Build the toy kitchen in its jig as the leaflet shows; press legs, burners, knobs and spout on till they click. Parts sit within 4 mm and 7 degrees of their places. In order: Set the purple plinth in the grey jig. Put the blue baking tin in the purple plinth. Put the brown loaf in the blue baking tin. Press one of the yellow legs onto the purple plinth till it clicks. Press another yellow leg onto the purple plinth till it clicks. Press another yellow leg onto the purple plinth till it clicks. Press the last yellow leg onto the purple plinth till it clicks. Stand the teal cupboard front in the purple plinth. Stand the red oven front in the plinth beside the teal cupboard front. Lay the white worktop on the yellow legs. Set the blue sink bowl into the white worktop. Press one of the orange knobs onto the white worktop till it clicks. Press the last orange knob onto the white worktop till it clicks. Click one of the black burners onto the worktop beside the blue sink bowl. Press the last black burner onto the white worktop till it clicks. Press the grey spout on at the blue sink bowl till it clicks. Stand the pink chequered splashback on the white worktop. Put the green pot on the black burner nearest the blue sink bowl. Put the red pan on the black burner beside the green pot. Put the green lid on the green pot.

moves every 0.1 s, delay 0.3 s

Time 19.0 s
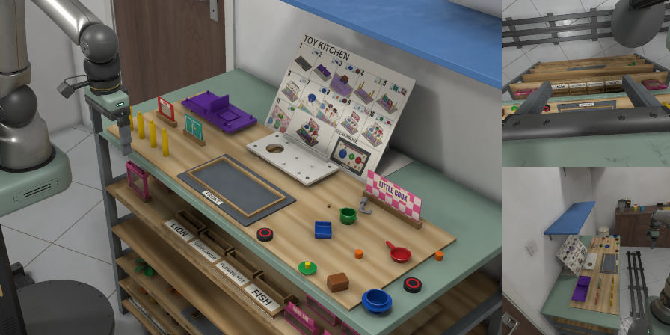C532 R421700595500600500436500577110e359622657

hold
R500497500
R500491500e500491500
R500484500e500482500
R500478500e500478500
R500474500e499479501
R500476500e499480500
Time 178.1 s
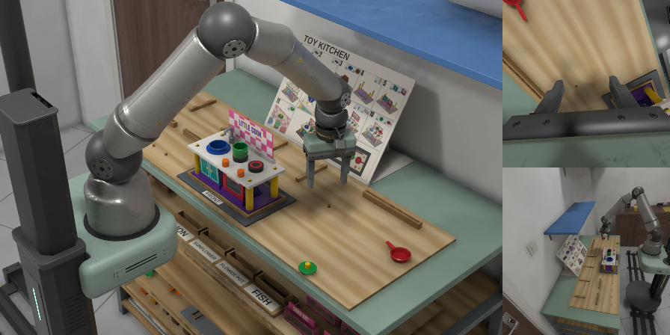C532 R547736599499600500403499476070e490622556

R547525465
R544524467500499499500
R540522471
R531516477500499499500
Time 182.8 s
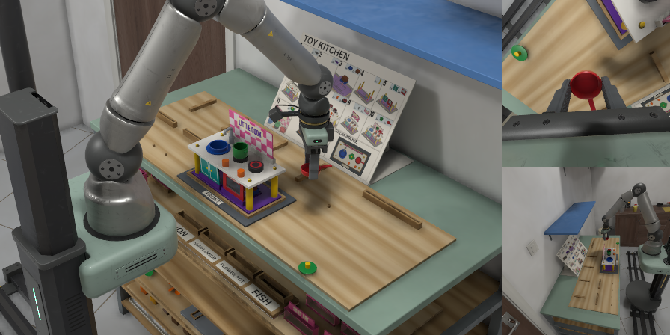C532 R529726610500600500504500600046e469607578

R465480525500537500500
R464483524500537500500
R466489523500535500500
R475505518500526501500
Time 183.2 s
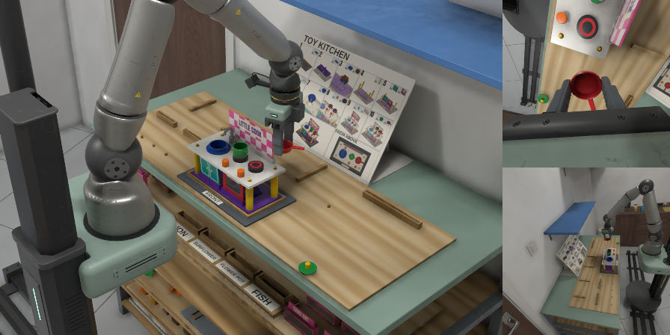C532 R513717621500600500557500582046e455602581

R484521511500517501500
R493534506500509500500e520507509
R497539502
R500534500501500500500
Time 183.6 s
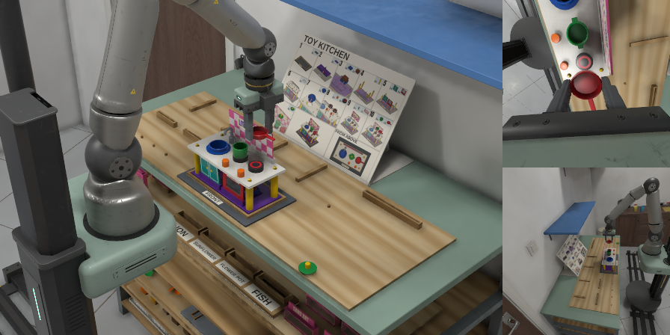C532 R501719629500600500585501552046e450601584

R500524500
R500512500
hold
hold
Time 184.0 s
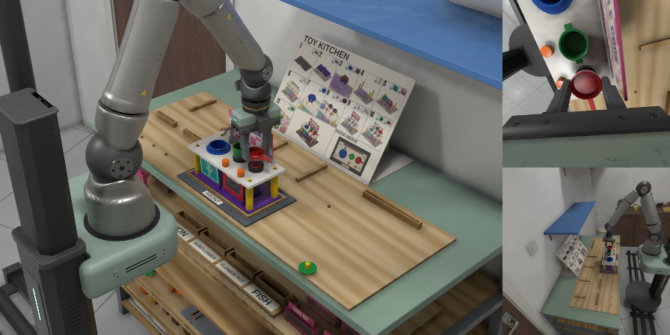C532 R500733630500600500587500550046e460605588

R501505498
R501509497
R500506498
hold
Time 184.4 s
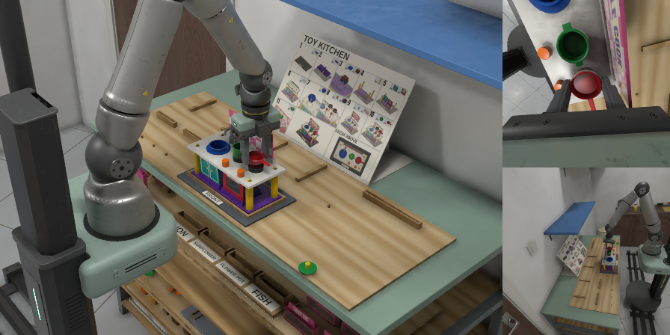C532 R501735629500600500586500550046e461606589

R500500500
hold
R500500500499500500511
hold
R500500500500500500500
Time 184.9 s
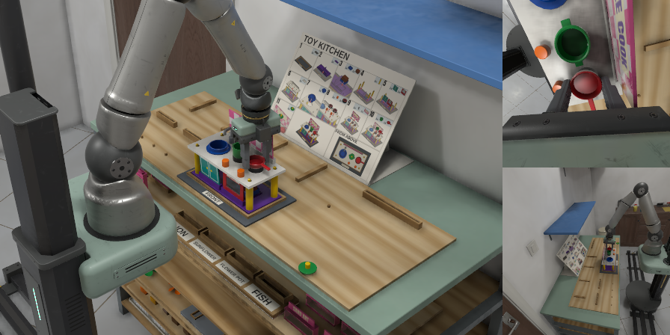C532 R501737629500600500586500550046e462606589

hold
R500499500
R500492500
R500482500
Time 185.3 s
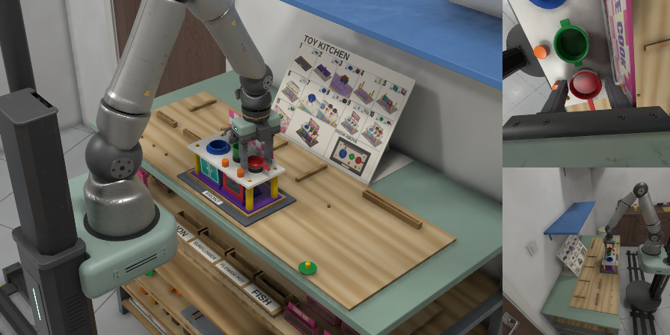C532 R501737629500600500586500550057e462606590

R500471500
R501463500500500500487
R501459497
R503464492500499500500
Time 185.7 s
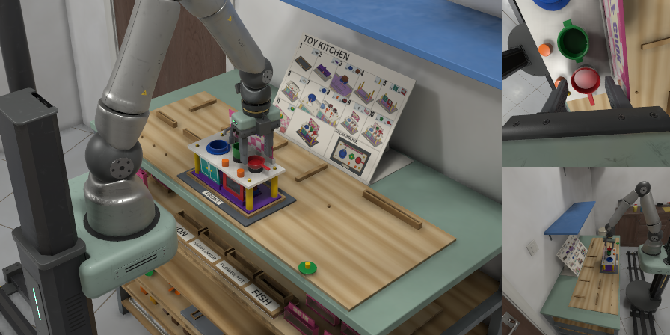C532 R501729629500600500586500550057e457603587

R510487477500498500500
R517513461500497500500
R521527454499497501500
R521530453499497500500
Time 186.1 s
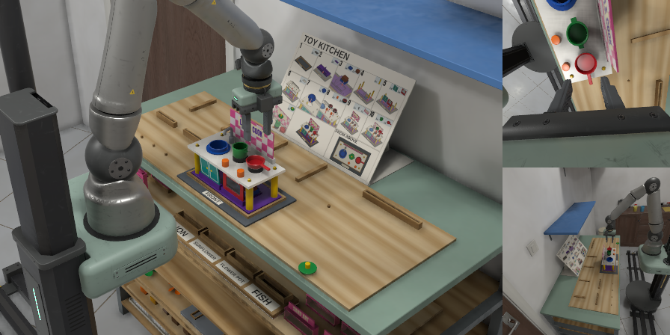C532 R503716624500600500586500552044e447600580

R520530453500496500500
R519529452500496500500
R521530453500497499500e531510487
R521530453500497499500e533513483
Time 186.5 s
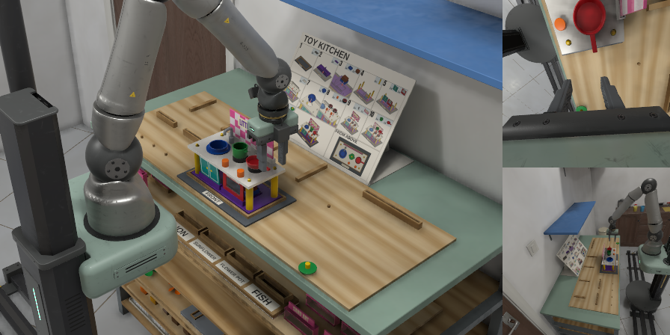C532 R512728603500600500583501556044e457602578

R520529452499497500500e533515482
R520529453499497500500
R518527457500496500500
R516524462500497499500
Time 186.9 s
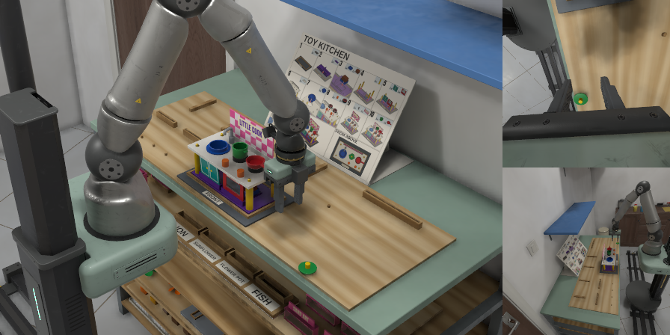C532 R521742582500600500580500560044e472608571

R512518471499498499500
R508511481
R504505491
R502501497500500500500
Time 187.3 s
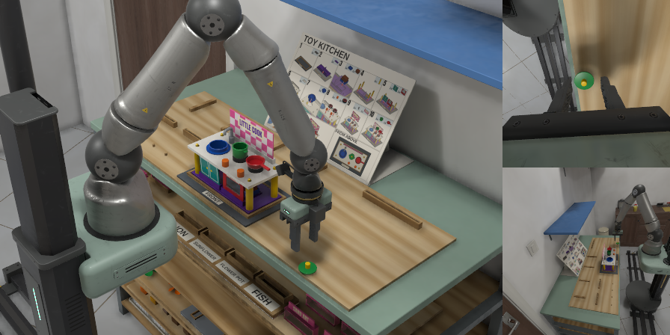C532 R528752565500600500577500564044e483615563

hold
hold
R499509501500500500490
R499518501501500500500
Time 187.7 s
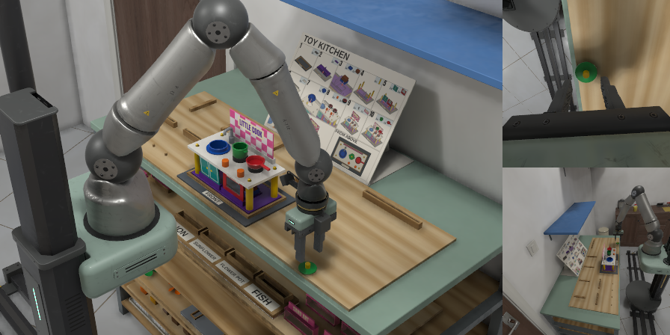C532 R530754563500600499577501564044e485617562

R499521501
R500519500
R500512501
hold
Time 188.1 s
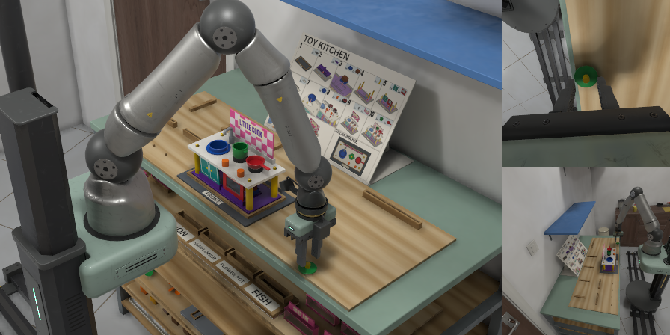C532 R529760563500600500577500564034e489620561

hold
R500500500500500500466
hold
hold
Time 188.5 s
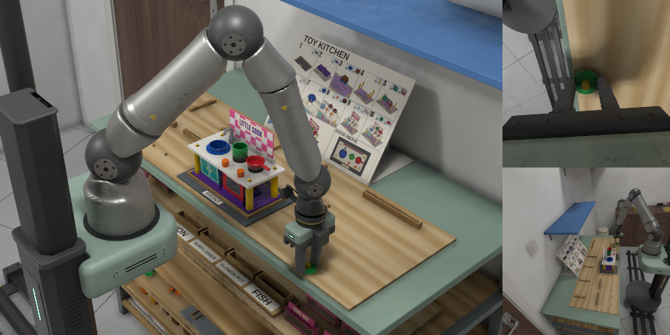C532 R529763563500600500577500564034e491622561

hold
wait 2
R499491502
R497481506
R490472518
